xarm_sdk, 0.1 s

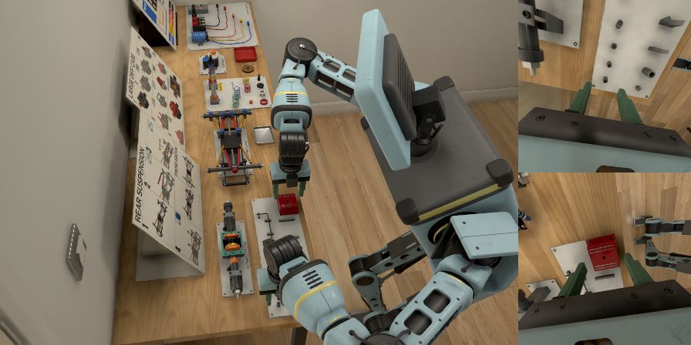R 399 -163 56, -1 0 -100, -100 -2 1, 68. L 477 182 51, 0 0 -100, -100 -1 0, 46. Base. Camera 603 755 1147, -8 -68 -73, -99 12 0
right.set_servo_cartesian([398.6, -162.7, 55.8, 179.6, -0.2, -89.0])
right.set_gripper_position(526)
left.set_servo_cartesian([477.4, 182.3, 50.6, -179.9, -0.1, -89.6])
left.set_gripper_position(358)
base.move(0.0, 0.0, 0.0)

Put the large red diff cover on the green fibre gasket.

right.set_servo_cartesian([398.6, -162.7, 52.8, 179.8, 0.1, -89.0])
base.move(0.0, 0.1, 0.0)
